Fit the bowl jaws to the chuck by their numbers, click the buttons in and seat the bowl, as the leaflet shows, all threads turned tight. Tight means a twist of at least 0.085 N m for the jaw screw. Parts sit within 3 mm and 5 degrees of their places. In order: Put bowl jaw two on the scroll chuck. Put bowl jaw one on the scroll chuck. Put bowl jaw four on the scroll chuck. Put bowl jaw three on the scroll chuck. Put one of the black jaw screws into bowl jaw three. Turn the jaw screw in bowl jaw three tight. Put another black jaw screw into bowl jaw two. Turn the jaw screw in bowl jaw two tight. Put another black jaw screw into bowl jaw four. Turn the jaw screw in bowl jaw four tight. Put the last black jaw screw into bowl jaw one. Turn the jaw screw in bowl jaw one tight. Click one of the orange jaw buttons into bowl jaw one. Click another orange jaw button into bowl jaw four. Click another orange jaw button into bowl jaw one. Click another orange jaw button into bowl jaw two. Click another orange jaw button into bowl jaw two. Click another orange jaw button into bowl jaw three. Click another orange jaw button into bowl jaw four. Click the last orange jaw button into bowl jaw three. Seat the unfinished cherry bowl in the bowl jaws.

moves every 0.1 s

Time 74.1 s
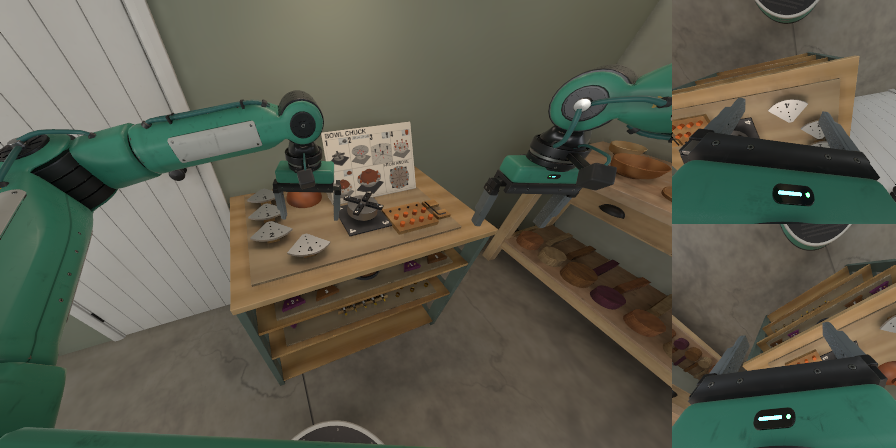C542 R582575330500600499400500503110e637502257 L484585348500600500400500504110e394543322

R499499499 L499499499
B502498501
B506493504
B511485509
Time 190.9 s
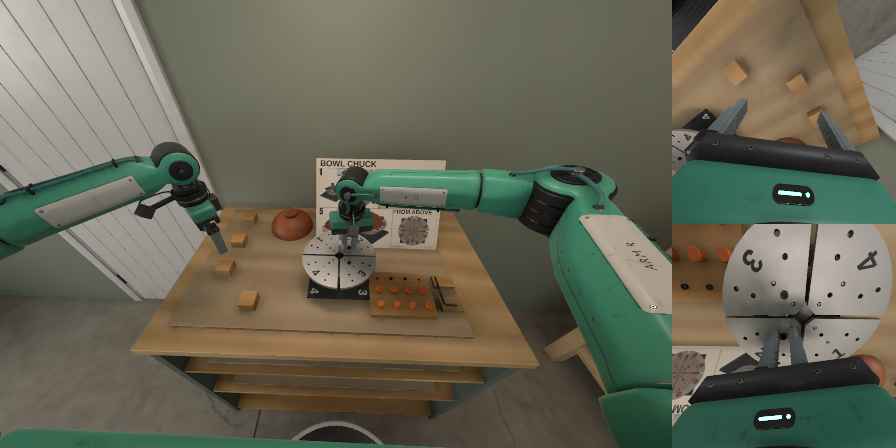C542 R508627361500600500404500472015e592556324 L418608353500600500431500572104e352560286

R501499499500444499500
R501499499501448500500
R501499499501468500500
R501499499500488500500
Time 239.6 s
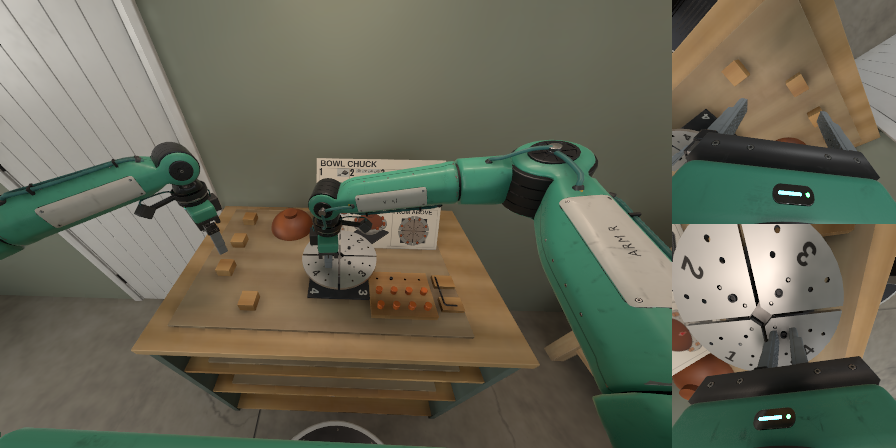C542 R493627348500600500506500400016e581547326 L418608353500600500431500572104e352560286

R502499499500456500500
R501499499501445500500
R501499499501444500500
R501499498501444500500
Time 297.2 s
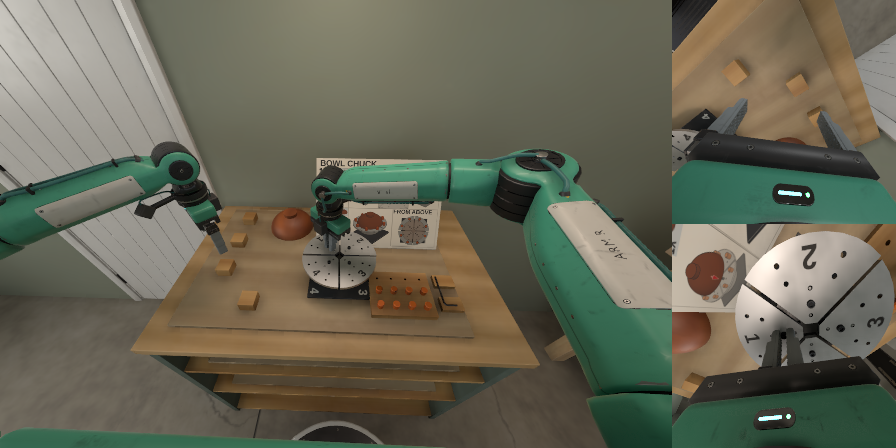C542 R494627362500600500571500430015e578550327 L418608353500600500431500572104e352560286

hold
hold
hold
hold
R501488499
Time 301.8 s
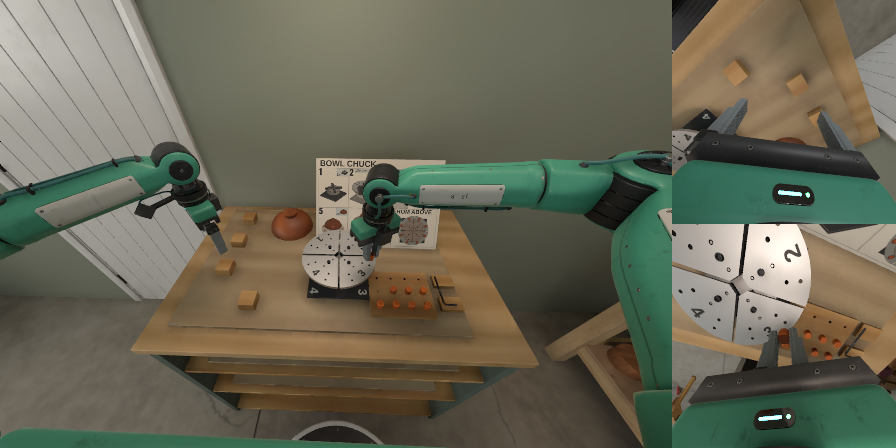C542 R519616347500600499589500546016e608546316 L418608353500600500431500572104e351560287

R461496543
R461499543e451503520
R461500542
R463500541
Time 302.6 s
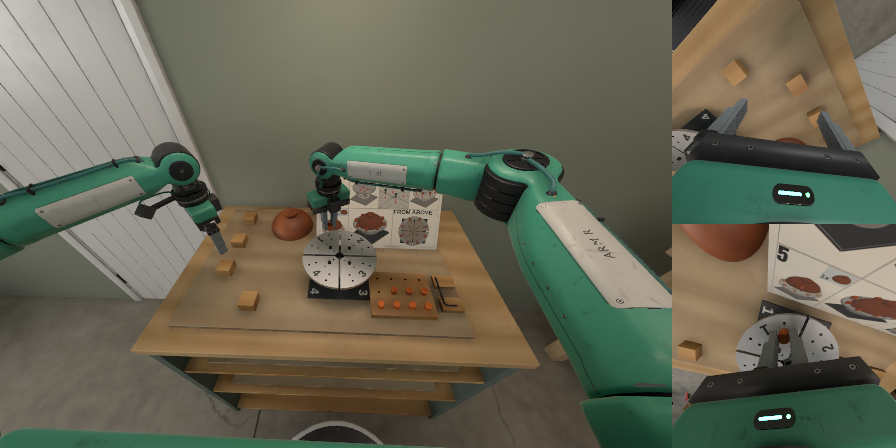C542 R493618375500600500589500546016e573551327 L418608353500600500431500572104e352560286

hold
hold
hold
R501506499
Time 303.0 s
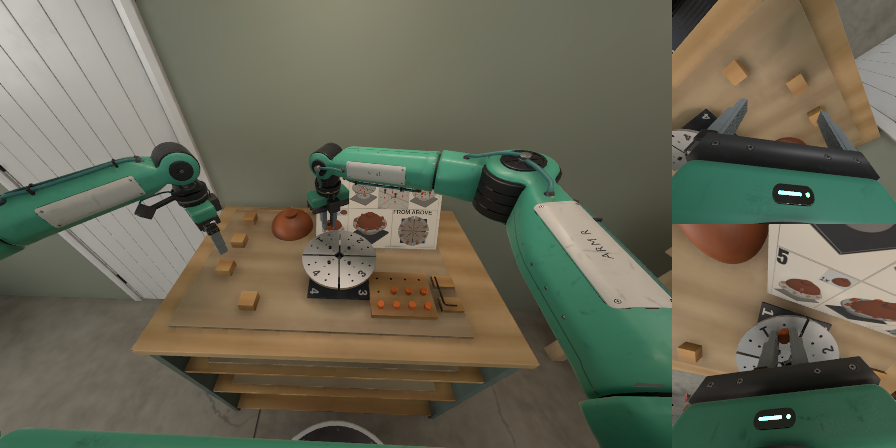C542 R492619376500600500589500546016e572551328 L418608353500600500431500573104e352560286

R501512499
R501513499
R501509499
R501508499
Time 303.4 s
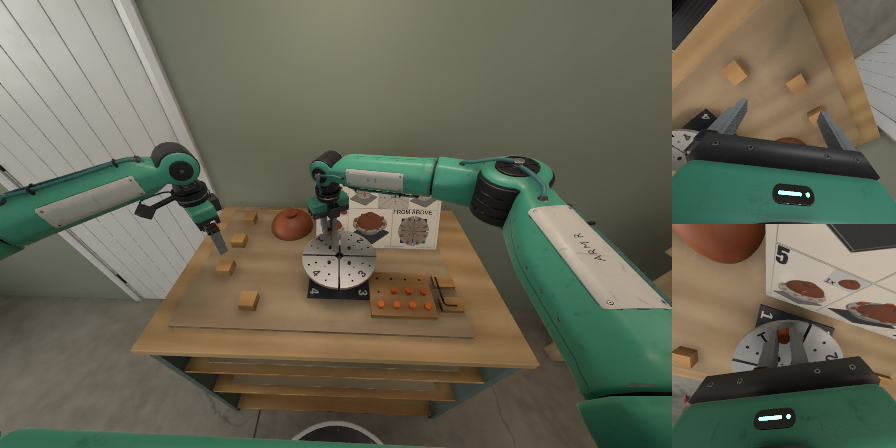C542 R492624376500600500589500546017e571554328 L418608353500600500431500572104e352560286

R501508499
R501511499
R501515499
R501514499
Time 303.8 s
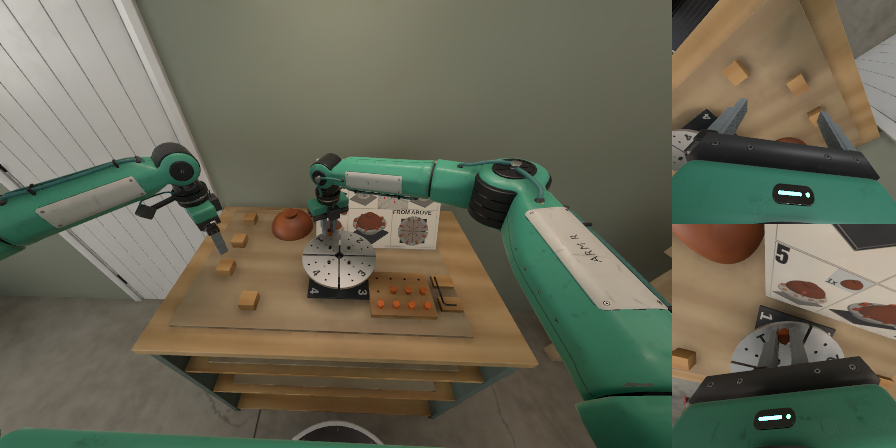C542 R492626377500600501589499546017e571555329 L418608353500600500431500572104e352560287

hold
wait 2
R501505498
R501500498499500500500
R501499498
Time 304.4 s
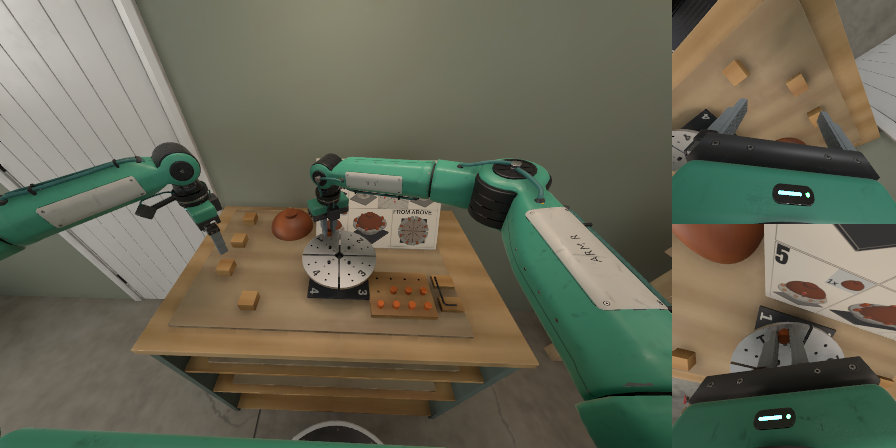C542 R492626376500600500589500546017e571555328 L418608353500600500431500572104e352560287

hold
hold
hold
R501499498500500500512
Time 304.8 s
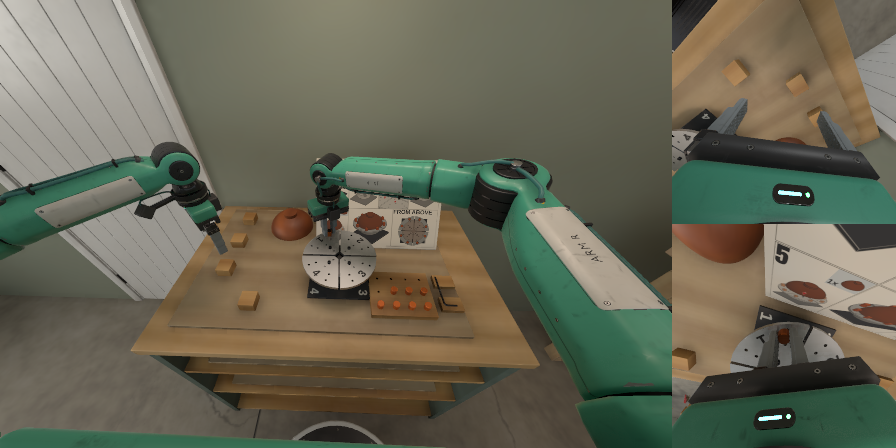C542 R492626376500600500589500546017e571555328 L418608353500600500431500572104e352560286

hold
hold
hold
R501497499
R502489499
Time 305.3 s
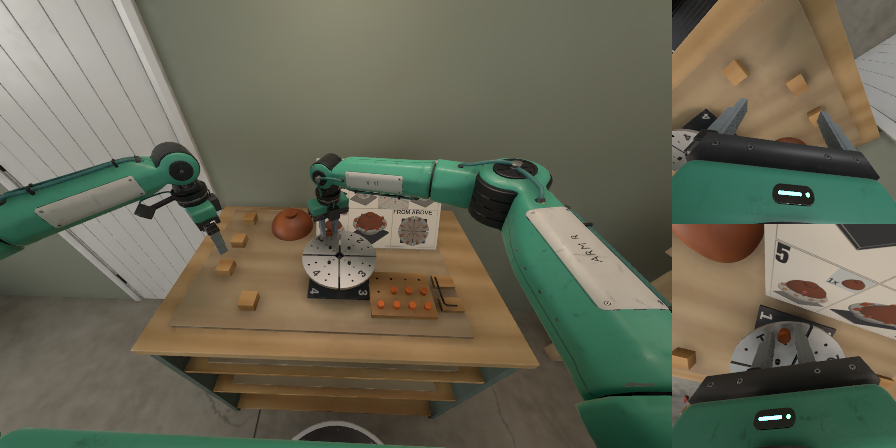C542 R492625376500600500589500546029e571555328 L418608353500600500431500572104e352560286

R504481496
R514483480
R525490463
R533495454
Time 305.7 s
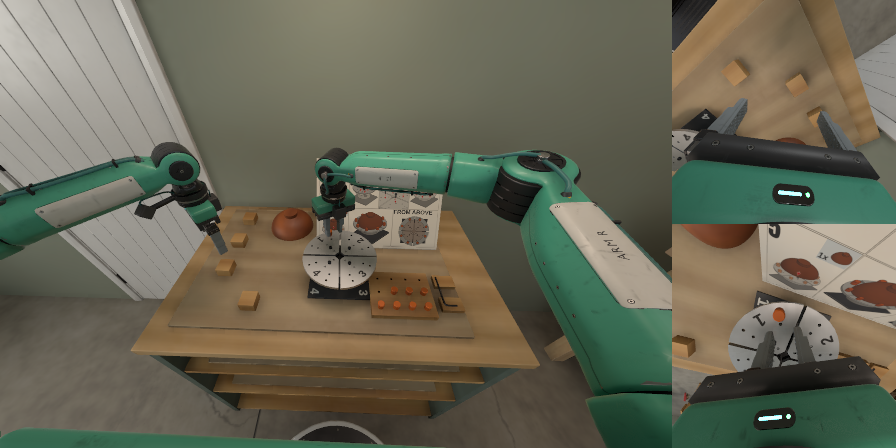C542 R498620368500600500589500546029e581550326 L418608353500600500431500572104e352560286

R535498450e545491487
R535499449
R535500450
R535500451
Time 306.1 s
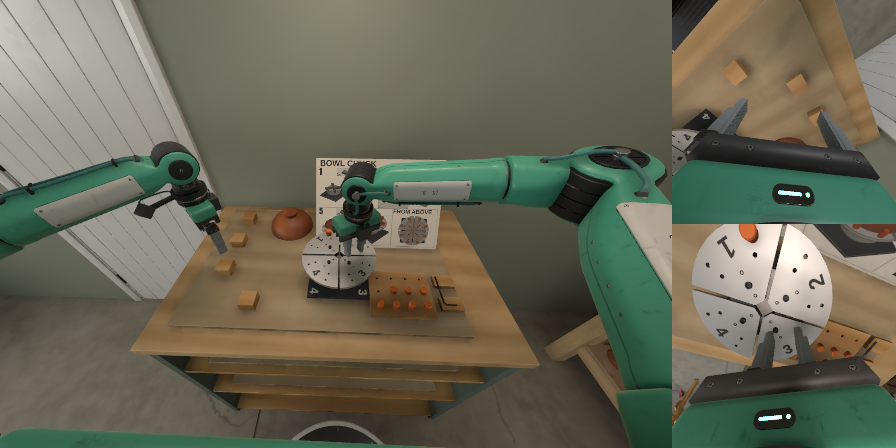C542 R512619347500600501589500546029e600546320 L418608353500600500431500572104e352560286

R535501451
R533506453
R529513459e529503483
R519524472
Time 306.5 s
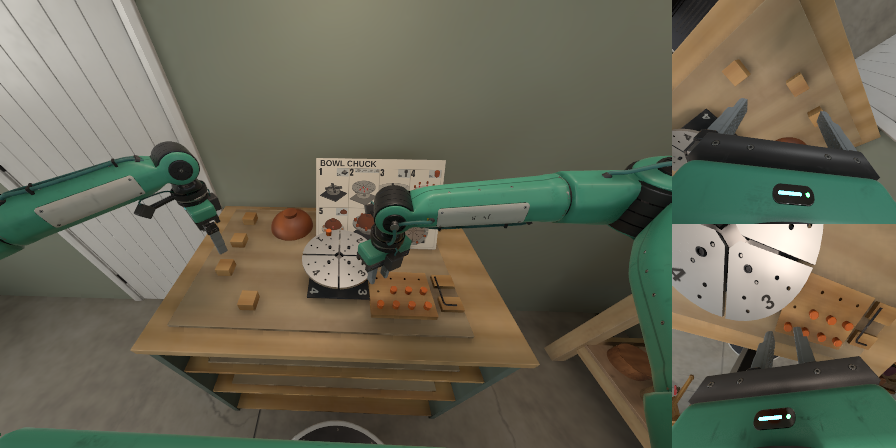C542 R526622328500600500589500546029e615547312 L418608353500600500431500572104e351560287

R510531485500500500500
R504530494
R502523498
R500512499
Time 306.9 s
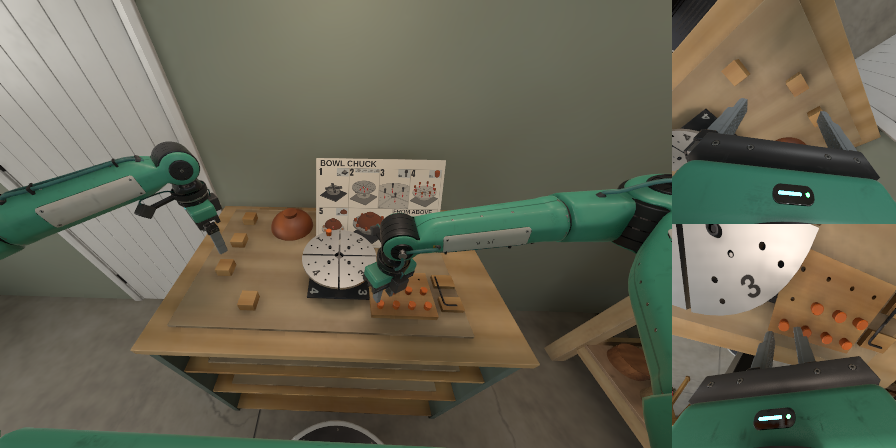C542 R528634324500600500589500546029e617553311 L418608353500600500431500572104e352560286

R500504498
hold
R501499499
hold
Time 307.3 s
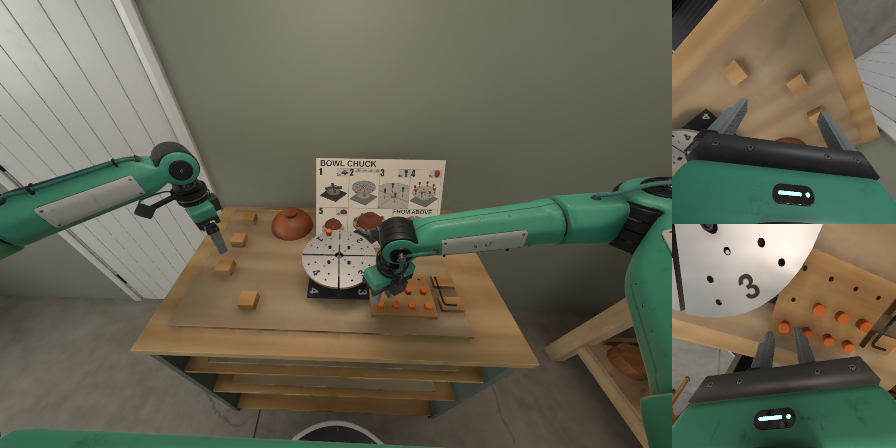C542 R528635324500600500589500546029e617554312 L418608353500600500431500572104e352560287

hold
hold
R501500500
hold
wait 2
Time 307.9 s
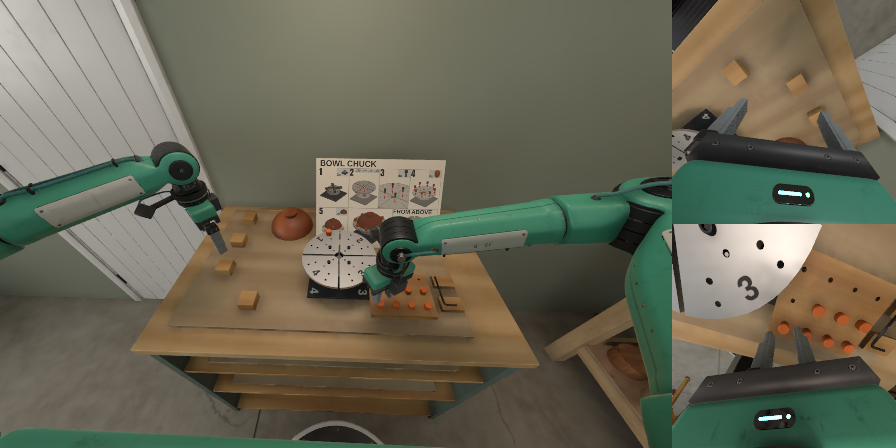C542 R528635325500600500589500546029e617554312 L418608353500600500431500572104e351560286

R501506498
R501514498
R501517498
R500515499
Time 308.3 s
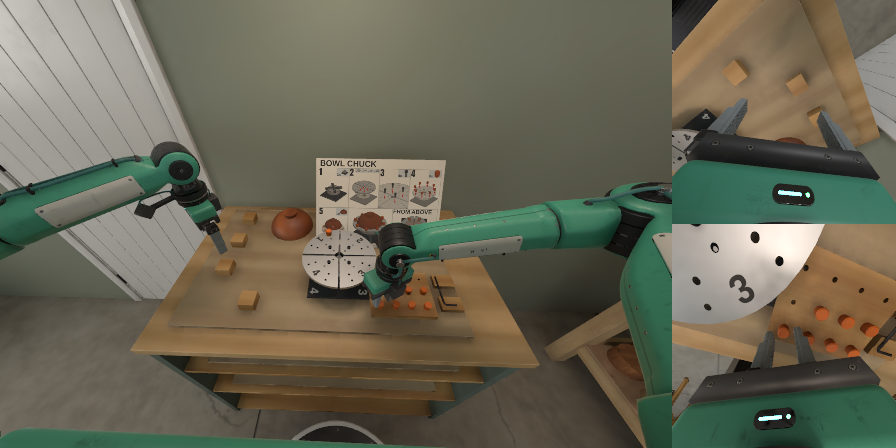C542 R528640324500600500589500546029e616557312 L418608353500600500431500572104e352560287

R500510499
R501505499
hold
hold
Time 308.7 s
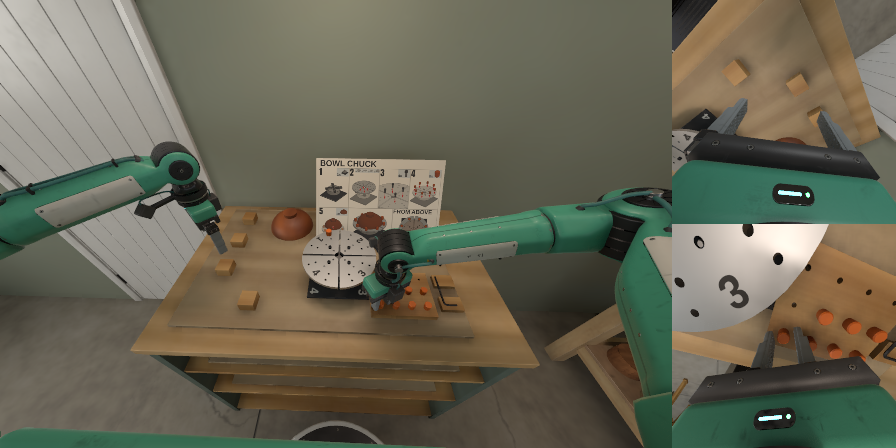C542 R528643324500600500589500546029e616559312 L418608353500600500431500572104e352560287

R500499499500500500471
hold
hold
hold
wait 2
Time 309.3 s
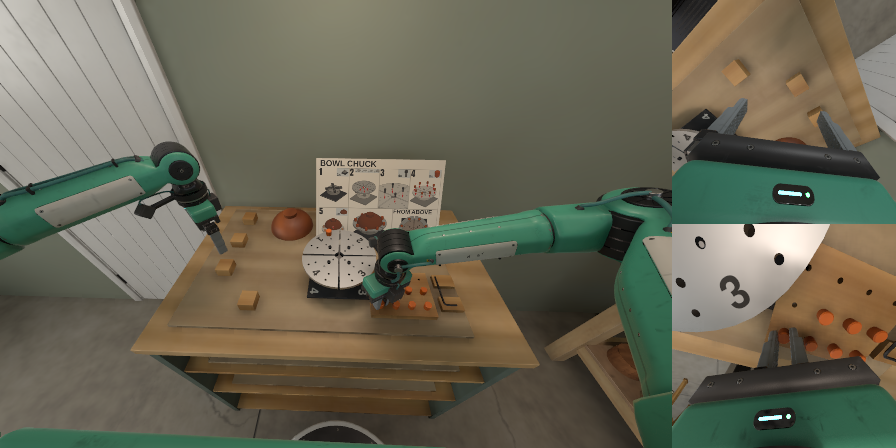C542 R528643324500600500589500546017e616559312 L418608353500600500431500572104e352560286

R501494499
R501488499e499490500
R501478498
R499468499
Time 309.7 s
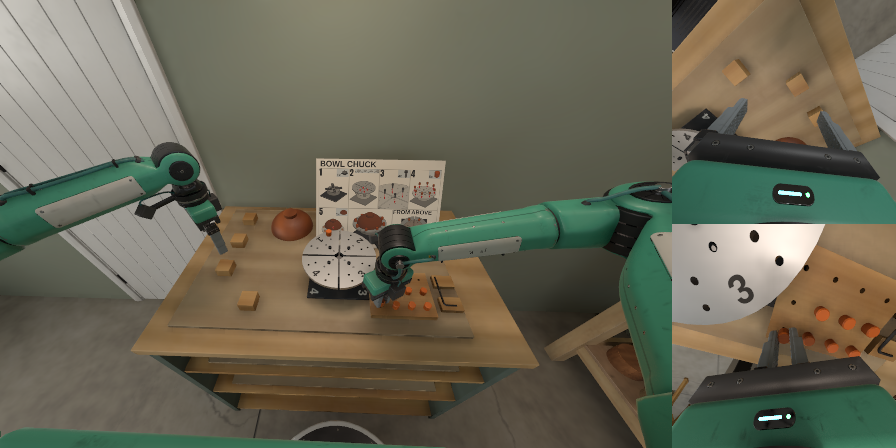C542 R528638324500600500589500546016e616555312 L418608353500600500431500572104e351560286

R495458501
R488452505
R473460511
R458473518e459485521
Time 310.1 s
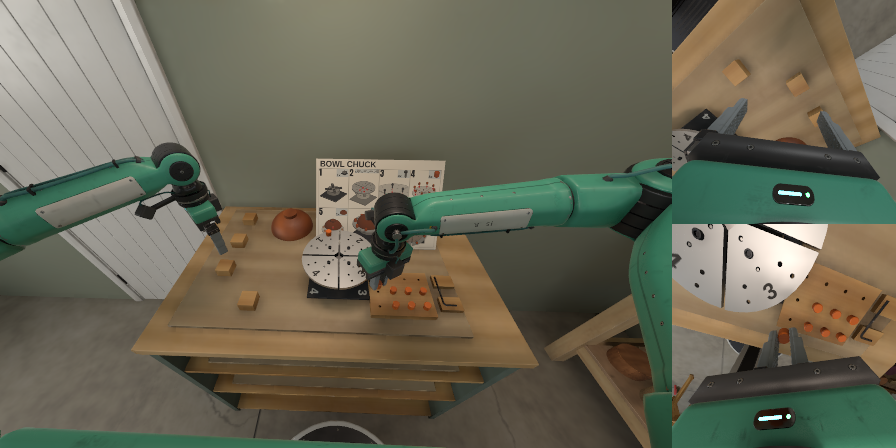C542 R522621327500600500589500546016e612547314 L418608353500600500431500572104e351560287

R450486522
R447492523
R448497522
R449499522
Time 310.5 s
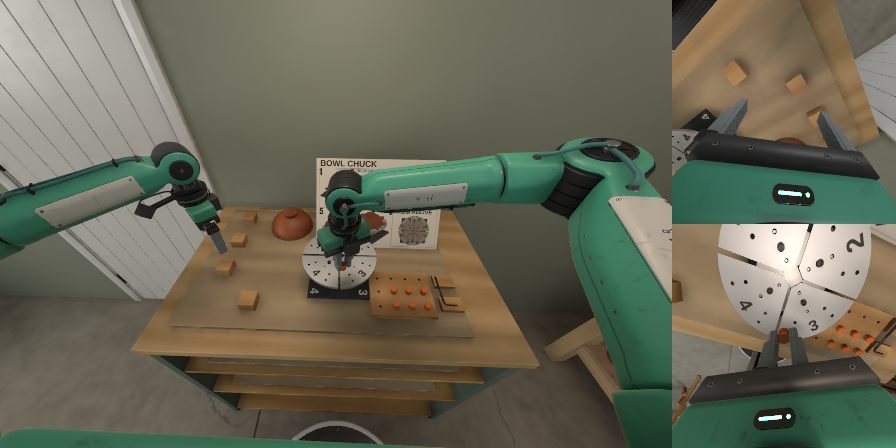C542 R500616337501600500589499546016e590544323 L418608353500600500431500572104e352560286

R451499521500500501500
R455500519
R469505513
R484509507
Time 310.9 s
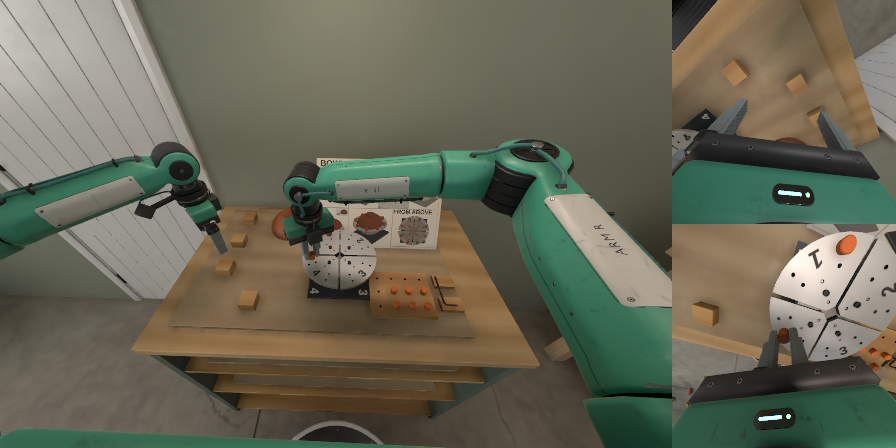C542 R481617345501600499589500546016e572547327 L418608353500600500431500572104e352560286

R495506503
hold
hold
hold
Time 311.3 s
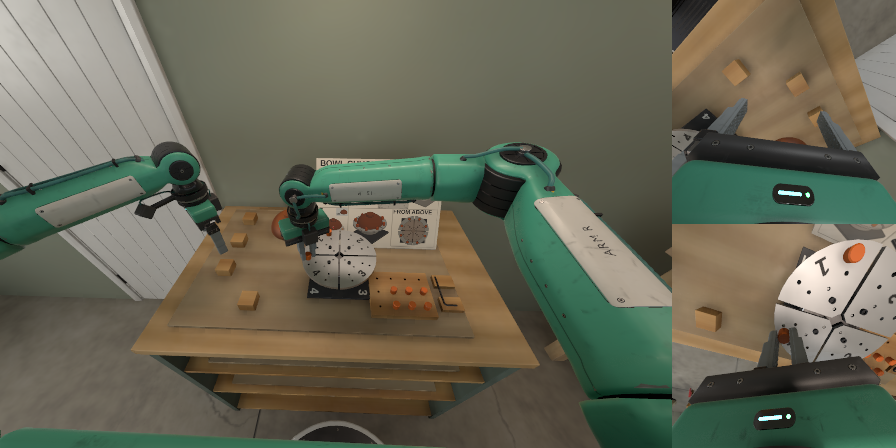C542 R479619346500600500589500546016e569548328 L418608353500600500431500573104e352560286

hold
hold
hold
R502500498
hold
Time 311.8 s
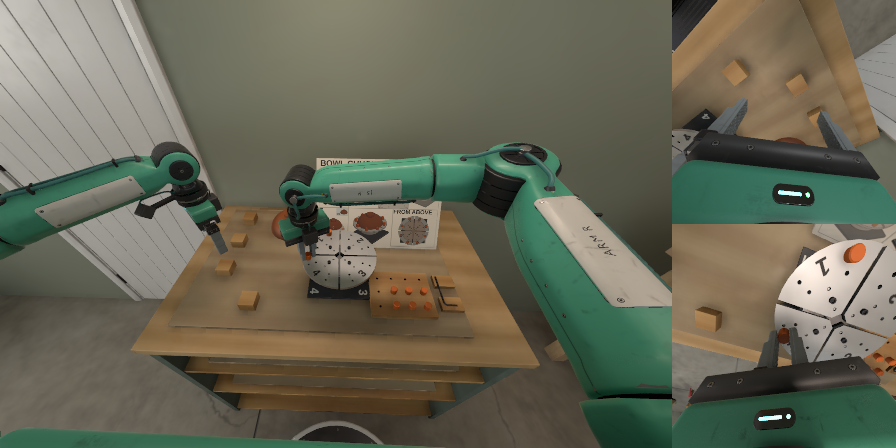C542 R479619346500600500589500546016e570548328 L418608353500600500431500572104e352560286

hold
hold
R500505499
R500511499
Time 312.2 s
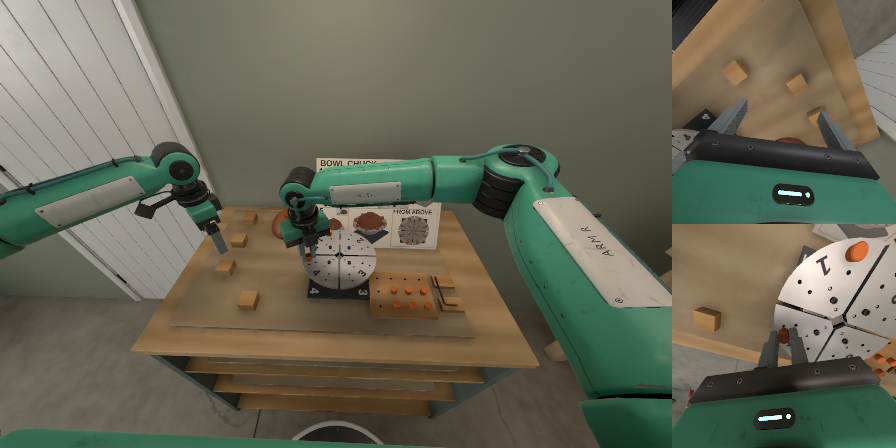C542 R479620346500600500589500546016e570549328 L418608353500600500431500572104e352560286

R500511499
R500508499
R501508499
R501508499
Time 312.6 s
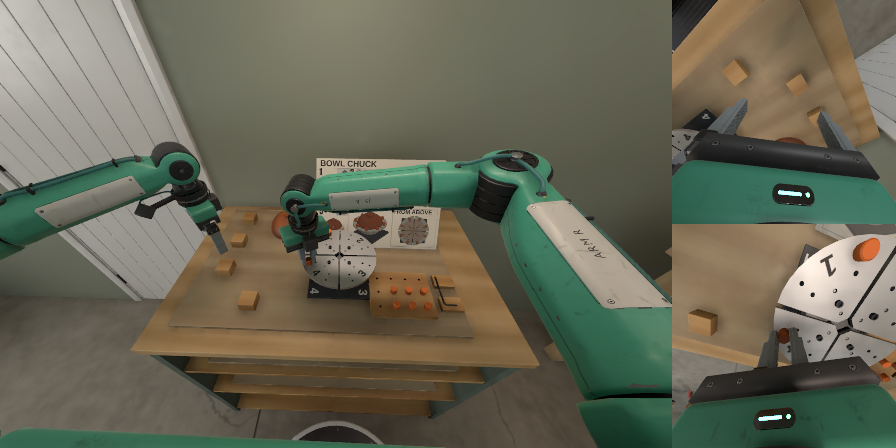C542 R479624346500600500589500546016e569551328 L418608353500600500431500572104e352560287

R501510499
R501514499
hold
R501509499
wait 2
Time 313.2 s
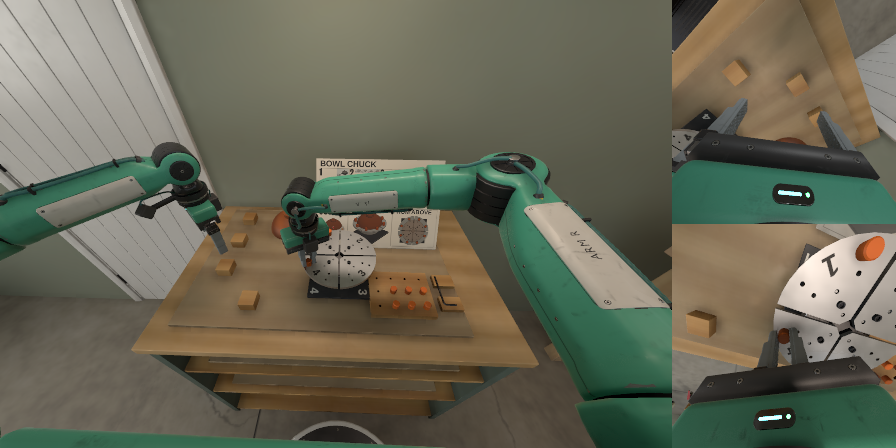C542 R479626347500600500589500546016e569552329 L418608353500600500431500572104e352560287

R501504499
R501499499e498497500
R501498499
hold
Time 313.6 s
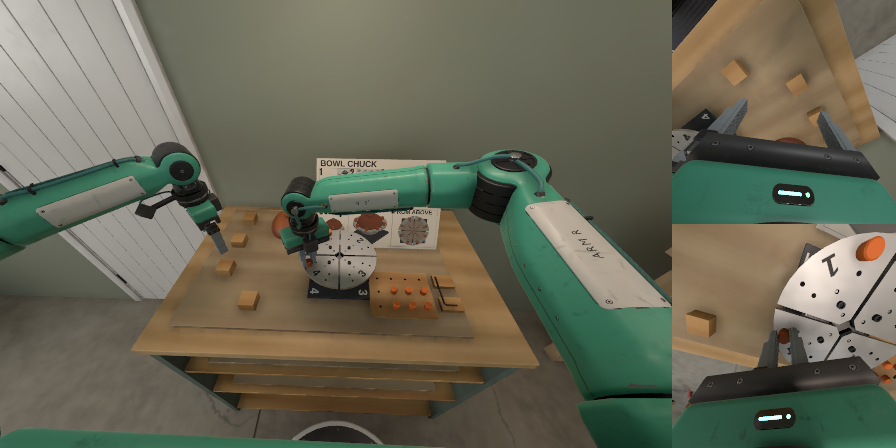C542 R479626346500600499589500546016e569551328 L418608353500600500431500572104e352560287

hold
R501498499501500500512
hold
hold
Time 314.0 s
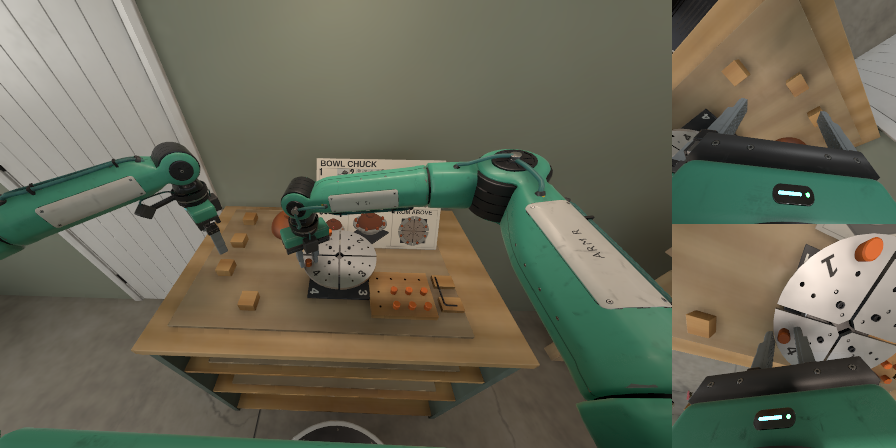C542 R479625346500600500589500546028e569551328 L418608353500600500431500572104e352560286

hold
R501494498
R501484498
R513481497
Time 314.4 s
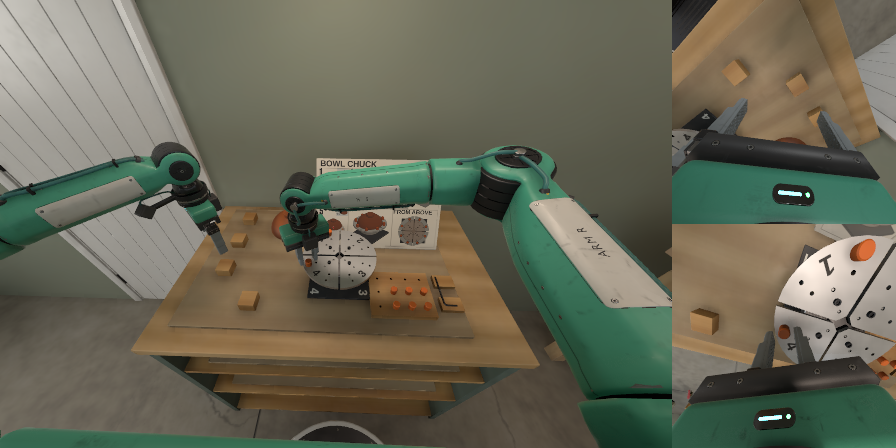C542 R479623346500600500589500546028e569549328 L418608353500600500431500572104e352560286

R534486494
R551494490
R558498489
R559499489
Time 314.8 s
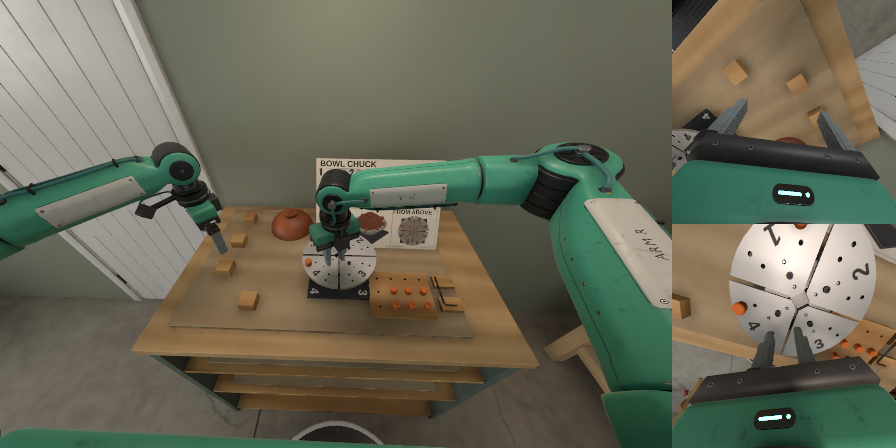C542 R501619342500600500589500546028e587547324 L418608353500600500431500573104e352560286

R559499488
R558500488e552497477
R559500488
R556503489
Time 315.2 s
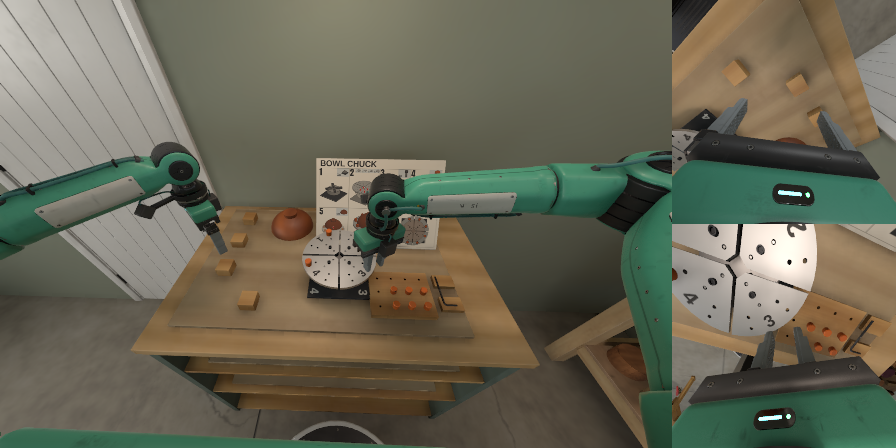C542 R525619338500600500589500546028e611545314 L418608353500600500431500572104e352560286

R551509490
R538519492
R522529496
R509532498e502514500
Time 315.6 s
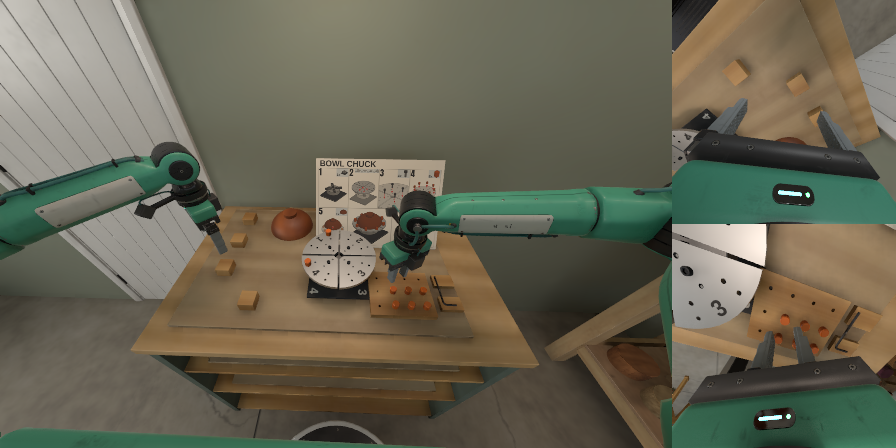C542 R539629335500600500589501546028e624551306 L418608353500600500431500572104e351560287

R502527499
R500517499
hold
hold
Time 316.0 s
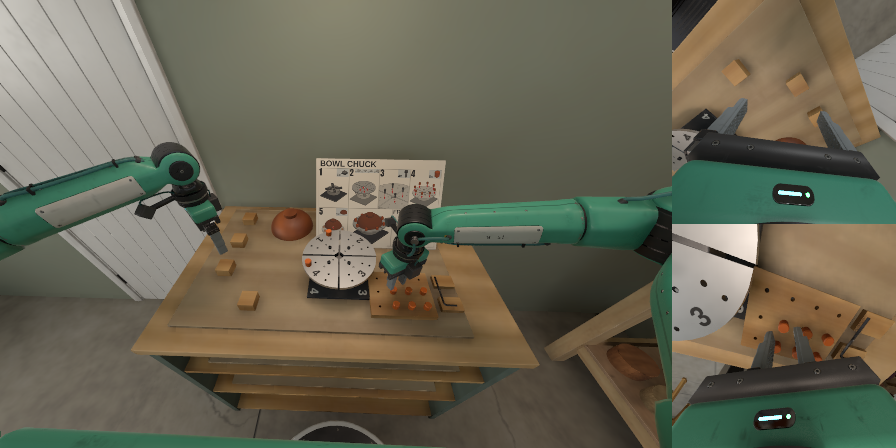C542 R539635335500600500589500546028e624554306 L418608353500600500431500572104e351560286

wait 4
R500500499
hold
hold
hold
R500507499
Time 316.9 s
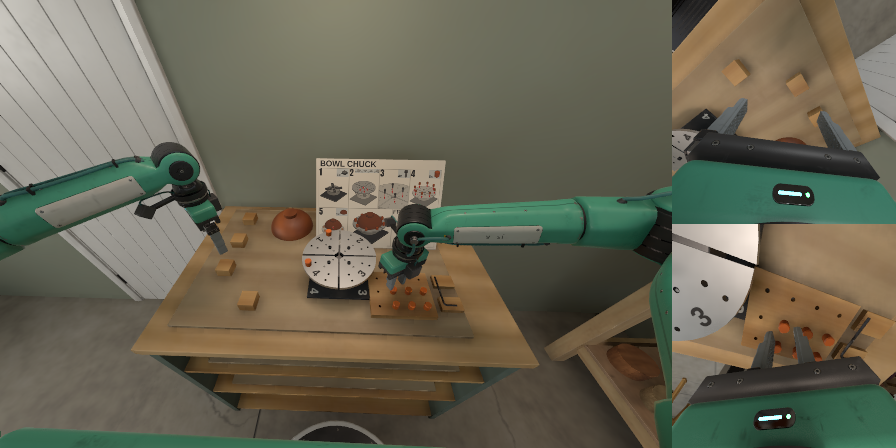C542 R539635335500600500589500546028e624554306 L418608353500600500431500572104e351560286

R501514500
R501517500
R500515500
R500510498
